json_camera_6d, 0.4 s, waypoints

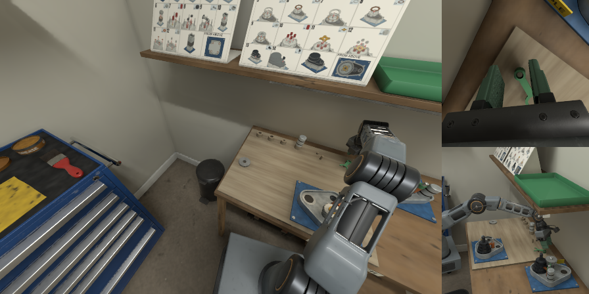R 652 39 709, 36 56 75, 29 69 -66, 37. Base. Camera 1408, 0 -69 -72
{"arm": {"position": [0.652, 0.039, 0.709], "rotation": [0.888, -0.452, -0.090, 0.287, 0.695, -0.660], "gripper": 0.037}, "base": [0.000, 0.000, 0.000]}

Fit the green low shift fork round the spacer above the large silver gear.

{"arm": {"position": [0.654, 0.063, 0.731], "rotation": [0.888, -0.451, -0.090, 0.286, 0.695, -0.660], "gripper": 0.037}, "base": [0.000, 0.000, 0.000]}
